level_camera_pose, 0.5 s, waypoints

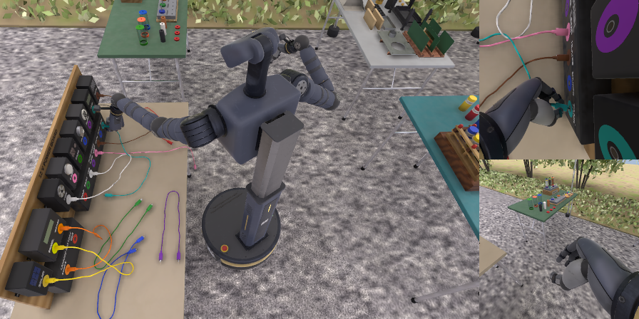R 201 940 1290, -51 85 -14, -28 -1 96, 13, tips 15 27 124, 16 67 126, 6 43 74, -10 40 66, -22 39 60. L -646 1202 1019, -67 62 40, -24 -70 68, 0, tips 10 -42 122, 18 -62 128, 7 -45 63, -10 -43 56, -22 -41 51. Base. Camera 2057, 5 82 56, 100 -6 0
R550735573449585486472499596013t500500500i500500500m500500500r500500500l500500500 L338801505433562540476430568000t500500500i500500500m500500500r500500500l500500500 B500500500

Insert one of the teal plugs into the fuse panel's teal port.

R550735573449585485472500596013i500500499 L335799507431560541478429567000t508486494i502528488
